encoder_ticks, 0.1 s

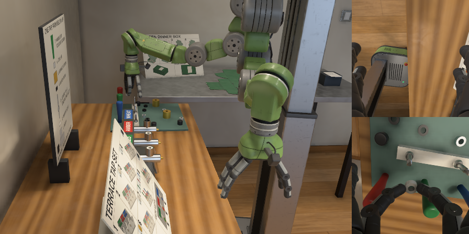R joints 9 7 50 48 132 132 10, 561 -274 106, 0 0 -100, -39 92 0, 126, tips 18 -79 146, 18 98 133, -18 16 147, -18 -15 147. L joints 85 -21 85 50 117 152 -141, 115 596 189, 0 0 -100, 99 13 0, 126, tips 18 74 147, 18 -74 147, -18 -74 147, -18 74 147. Torso joints 759. Base. Camera 278 1280 648, 4 -92 -39, -100 -6 4
2152,2129,2616,2589,3547,3550,2159,126,18,-79,146,18,98,133,-18,16,147,-18,-15,147,3018,1806,3019,2621,3375,3776,443,126,18,74,147,18,-74,147,-18,-74,147,-18,74,147,759,0,0,2048

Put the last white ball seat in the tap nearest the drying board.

2152,2126,2625,2588,3540,3559,2153,126,18,-78,146,18,97,133,-18,10,145,-18,-9,145,3018,1806,3019,2621,3375,3776,443,126,18,74,147,18,-74,147,-18,-74,147,-18,74,147,759,0,0,2048
